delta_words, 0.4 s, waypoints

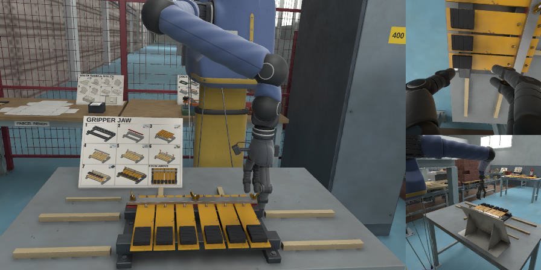R 179 433 829, 0 100 -1, -10 1 99, 78, tips 0 -51 177, 15 49 178, -15 49 178. Base. Camera 607, 1 30 95, 100 -5 0

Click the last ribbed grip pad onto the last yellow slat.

R left 5 up 72 away 42 tipaway 1t500500500i500500500m500500500 B500500500
